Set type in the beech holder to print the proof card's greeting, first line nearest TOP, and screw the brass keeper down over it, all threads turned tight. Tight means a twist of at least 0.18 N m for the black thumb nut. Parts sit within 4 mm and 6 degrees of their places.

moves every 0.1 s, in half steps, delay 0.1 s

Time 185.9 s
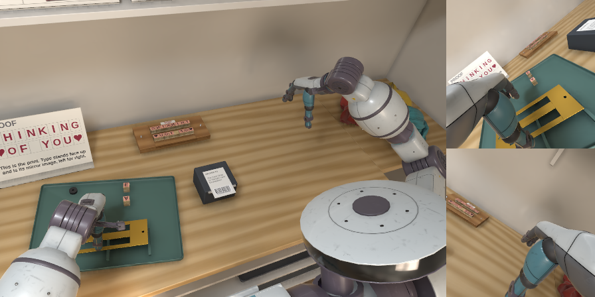C547 R594696487500600500461500592119t521486652i530630654m506630655e698705440 L443740387500600501517501401065t521501654i521384655m509446593e431692247

hold
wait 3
Li500499500
Lt500503500i503495500m499499514
Lt500508500i507491500m498488538
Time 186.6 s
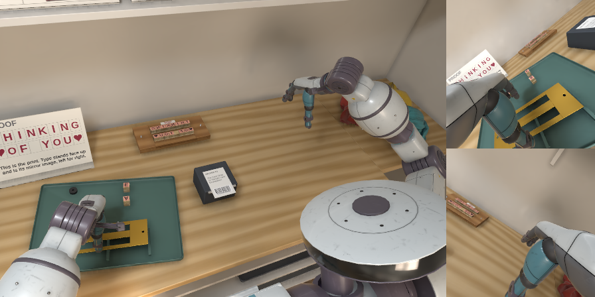C547 R594696487500600500461500592119t521486652i530630654m506630655e698705440 L443741387500600500517500402065t521501654i521384655m509446593e431692247

Lt500511499i510489499m499453556
Lt500510498i508492498m501428544
Li506496499m502438521
Lm502470502
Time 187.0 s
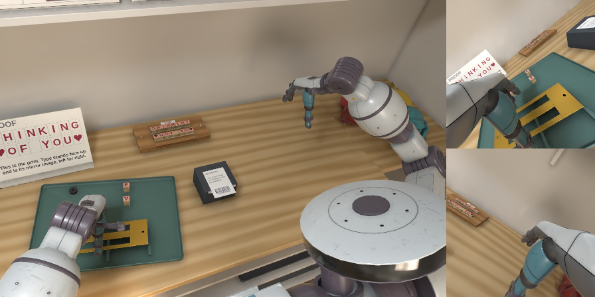C547 R594696487500600500461500592119t521486652i530630654m506630655e698705440 L443741387500600500517500401103t521511653i531373654m507404652e431692247

Lm501489500
Li500498499
L500504500t500497501i500504500m500504500
L500510500t500493502i500507501m500511500
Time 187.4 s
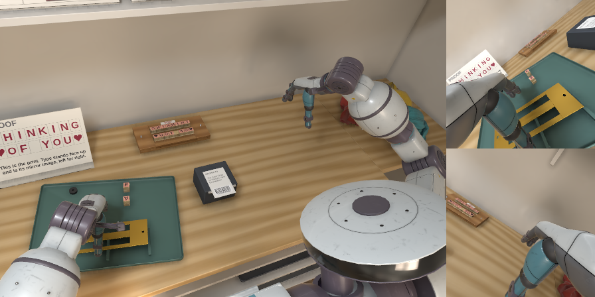C547 R594696487500600500461500592119t521486652i530630654m506630655e698705440 L443741387500600500517500402119t521514652i534372654m509370655e431692247

L500518500t500490502i500507500m500511500
L498522501t500489501i500504498m500505500
L498526501t500491500m500505500
L500526500t500498500i500498499
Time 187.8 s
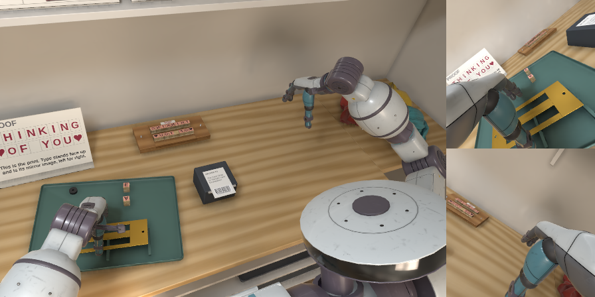C547 R594696487500600500461500592119t521486652i530630654m506630655e698705440 L443744387500600499517499402101t521504654i533384656m509381655e431692247

L501526497t500498500i500501500
L500524500t500499500
L500522500t500494500i500505500m500502500
L500516500t500501500i501500500m500501500
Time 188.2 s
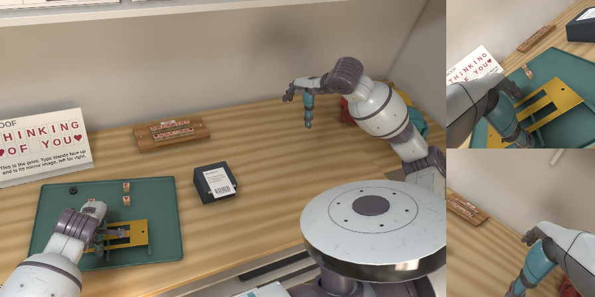C547 R594696487500600500461500592119t521486652i530630654m506630655e698705440 L443749387500600500517500402095t521499654i533384655m509385655e431692247

L500512500t500501500i501500500m500501500
L500508500i500499500m500499500
hold
hold
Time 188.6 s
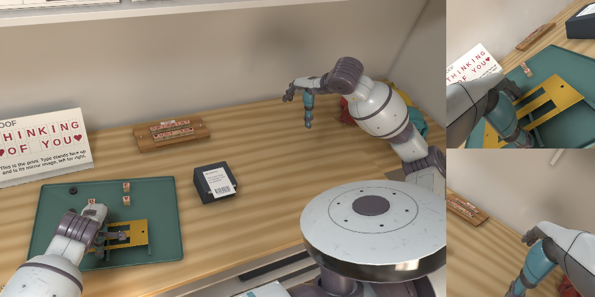C547 R594696487500600500461500592119t521486652i530630654m506630655e698705440 L443752387500600500517500401093t521499654i534385655m509386655e431691247

hold
L500502500500500500500i500502500m500503500
Lt500496500i500504500m500505500
Lt500492500
Lt500493499i500504500m500505500
Lt500503499i500504500m500505500
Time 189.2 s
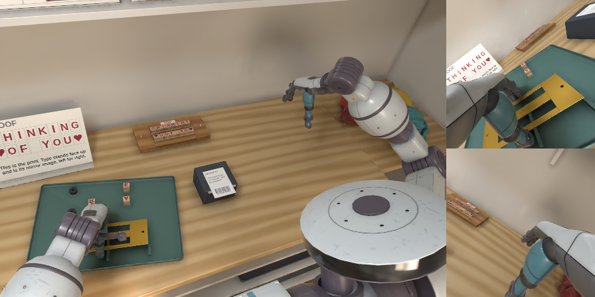C547 R594696487500600500461500592119t521486652i530630654m506630655e698705440 L443752387500600500517500401087t521496654i534388655m509388654e431692247

Lt500501500i500500499m500501500
Lt500495501i500501500m500503500
Lt501489501i500503501m500505500
Lt501489501i500505501m500506500
Lt500489500i500506500m500507499
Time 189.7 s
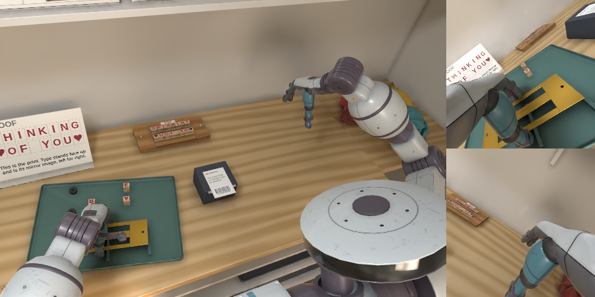C547 R594696487500600500461500592119t521486652i530630654m506630655e698705440 L443752387500600500517500401085t521495654i534389655m509389654e431692247

Lt500490500
hold
Lm500506500
hold
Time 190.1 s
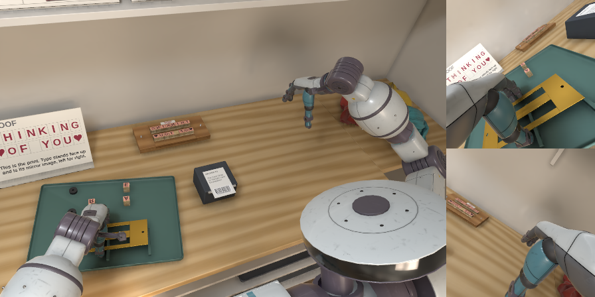C547 R594696487500600500461500592119t521486652i530630654m506630655e698705440 L443752387500600500517500402084t521494654i534390655m509390654e431692247

hold
L500502500
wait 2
L500500500
L500496500
L500492500
L500486500
L500480500
L501472502t501488500i499506500m500507500
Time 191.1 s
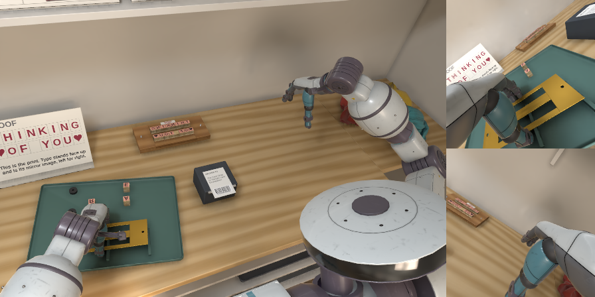C547 R594696487500600500461500592119t521486652i530630654m506630655e698705440 L443751387500600500517500402083t521494654i534390655m509390654e431691247

L504452504t501490499i499506500m500507499
L506434513t500506499i500498500m500497500
L512434534
L515456544498498501500
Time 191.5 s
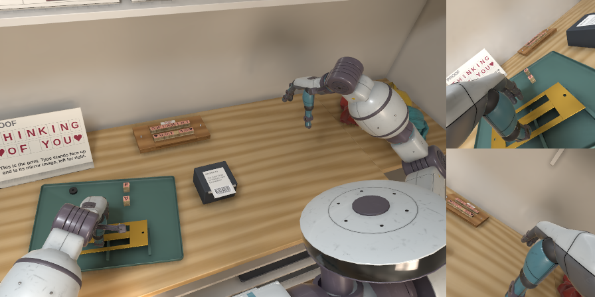C547 R594696487500600500461500592119t521486652i530630654m506630655e698705440 L443742388500600500517500402067t522484653i533396655m509397654e431691248

L511482530t500503500
hold
hold
L501500493
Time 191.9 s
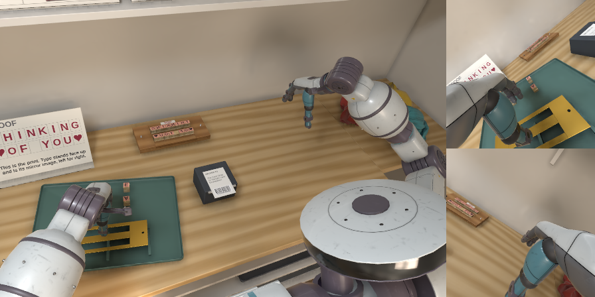C547 R594696488500600500461500592119t521486652i530630654m506630655e698705440 L445736394499600499518499402078t521491653i533393655m509393654e428688255

L501504488t500503500i500496500m500497500
L495516476503502501500t500507500i500493500m500493500
L489524463504502500500t500508500i500492500m500492500
L487524464504500500500
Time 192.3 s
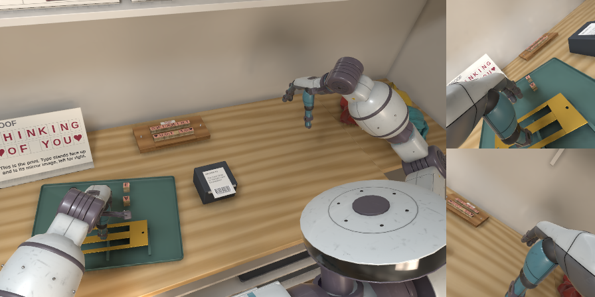C547 R594696487500600500461500592119t521486652i530630654m506630655e698705440 L445737391499600500518500402085t521494653i534389655m509389654e429689252

L491516478504500498500
L496510491
L499504498
hold
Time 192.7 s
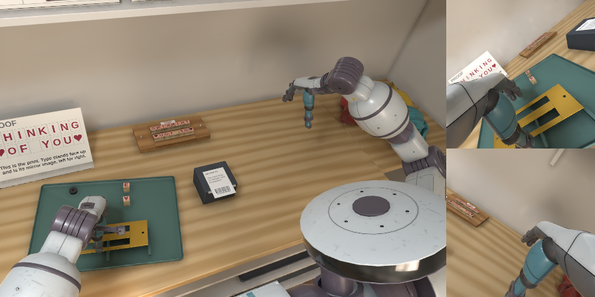C547 R594696487500600500461500592119t521486652i530630654m506630655e698705440 L443741386500600502517502402095t521500653i534384655m509384654e432691245

hold
hold
L500508500t500499500i500501500m500501500
L500516500
L500522500
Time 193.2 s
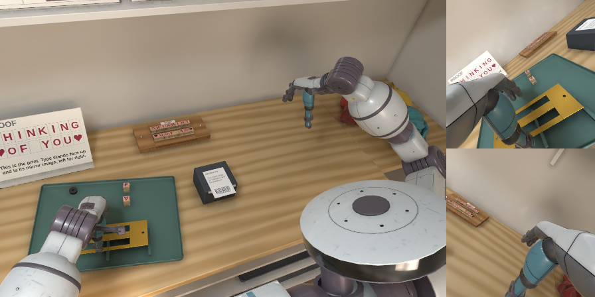C547 R594696487500600500461500592119t521486652i530630654m506630655e698705440 L443741386500600502517502402095t521500653i534384655m509384654e432691245

L500524500
L500526500
L499526498
L500524500
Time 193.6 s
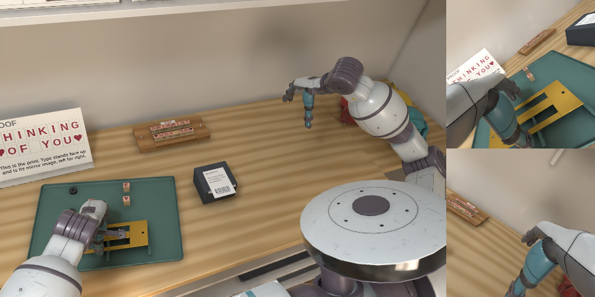C547 R594696487500600500461500592119t521486652i530630654m506630655e698705440 L443746386500600502517502402094t521499653i534385655m509385654e432691245

L500522500
L500520500
L500516500
L500510500
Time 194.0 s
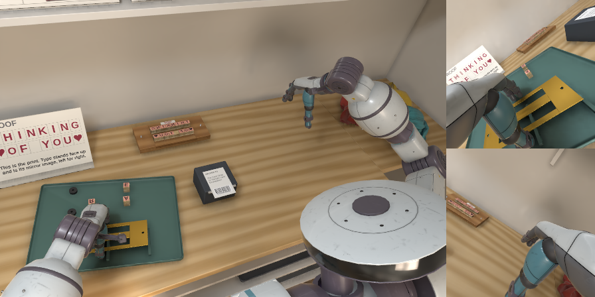C547 R594696487500600500461500592119t521486652i530630654m506630655e698705440 L443751386500600502517502402094t521499653i534385655m509385654e432691245

L500506500
hold
Lt500495500i500503500m500504500
L498504501501500502500t501493500i500504500m500505500
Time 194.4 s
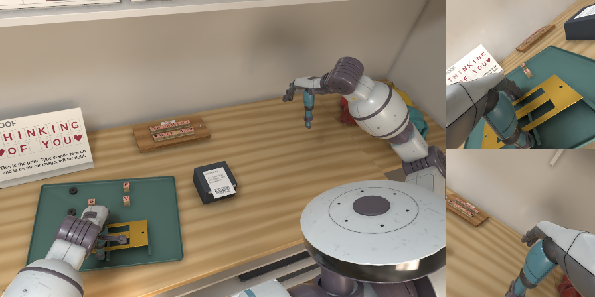C547 R594696487500600500461500592119t521486652i530630654m506630655e698705440 L443752386500600502517502401094t521499653i534385655m509385654e432691245

Li500504500m500505500
Lt500493501i500505500m500501500
Lt500495501i500501500
Lt500491501i500501500m500502500
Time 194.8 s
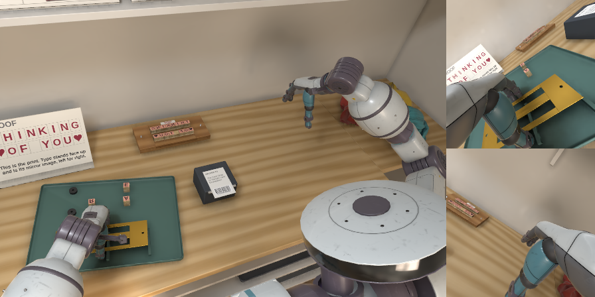C547 R594696487500600500461500592119t521486652i530630654m506630655e698705440 L443752386499600501517501401088t521498653i534389655m509389654e432691246

Lt500487501i500503500m500505500
Lt501484501i500505501m500506500
Li500504500
L498504501t501485500i500504500
hold
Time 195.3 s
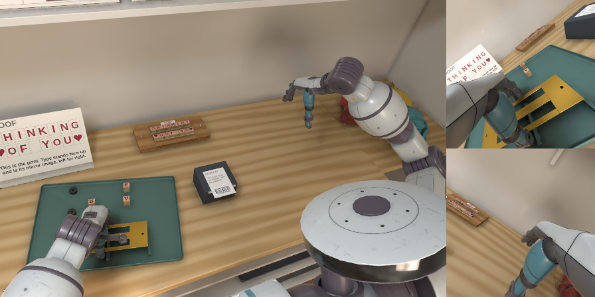C547 R594696487500600500461500592119t521486652i530630654m506630655e698705440 L443752386499600501517501401084t521495653i534391655m509391655e432691246

Lm500505500
hold
Li499505500
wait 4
Lt501481500i500506500m500507499
L498502501t501480500i500507500m500508499
L498500501
hold
L500498500
L500494500
L501492502
L501490502
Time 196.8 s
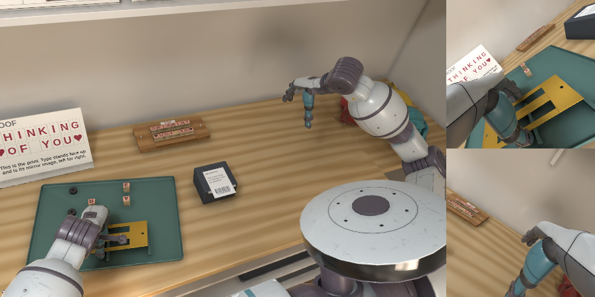C547 R594696487500600500461500592119t521486652i530630654m506630655e698705440 L443752386499600502517502401083t522494653i534391655m509391654e432691245

L500488500
L500488500
hold
L500492500
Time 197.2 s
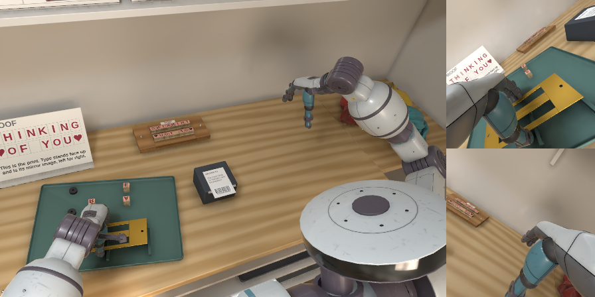C547 R594696487500600500461500592119t521486652i530630654m506630655e698705440 L443750386499600502517502402083t522494653i534391655m509391654e432691245

hold
hold
hold
L500494500501500497500
L502492499502500495500
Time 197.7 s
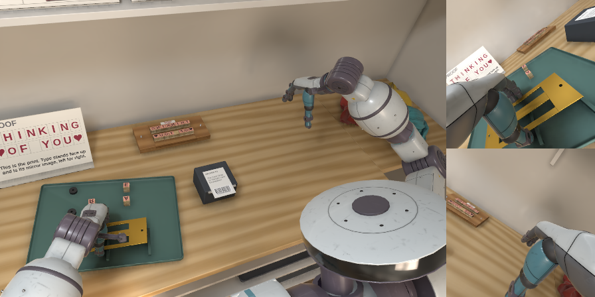C547 R594696487500600500461500592119t521486652i530630654m506630655e698705440 L443750386499600502517502402083t522494653i534391655m509391654e432691245

L504490500501500493500
L509490500501500493500
L516492501
L527496500
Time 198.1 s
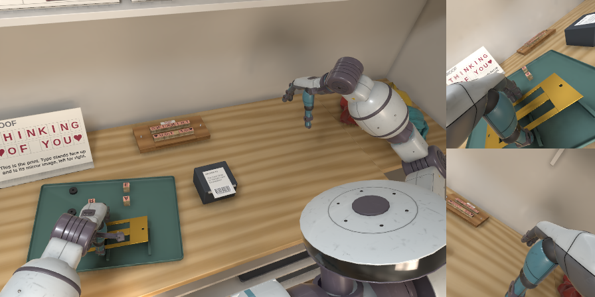C547 R594696487500600500461500592119t521486652i530630654m506630655e698705440 L444748386503600503517502402083t522494653i534391655m509391654e433691245

L536498500e500506504
L541498502
L539498503
L536502500499500503500
